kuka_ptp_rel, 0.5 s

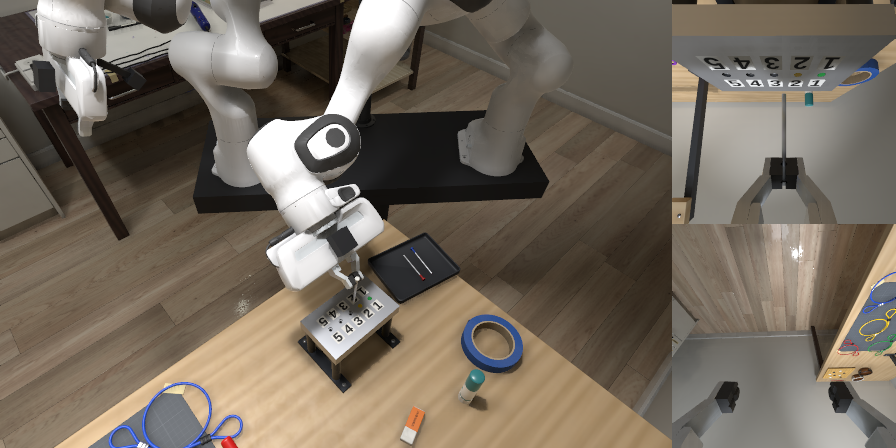R joints -20 -47 -8 155 -21 54 38, 370 -560 382, 21 -31 -93, 82 57 0, 80. L joints 83 47 -42 87 -29 57 106, 605 -111 202, 63 49 -60, -61 79 0, 2. Camera 1019 -168 799, -67 5 -74, 7 100 0

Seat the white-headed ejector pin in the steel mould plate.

L: PTP_REL {A1 -0.68, A2 3.11, A3 0.18, A4 -2.83, A5 -0.18, A6 1.01, A7 0.85}
L: GRIP(0.4)
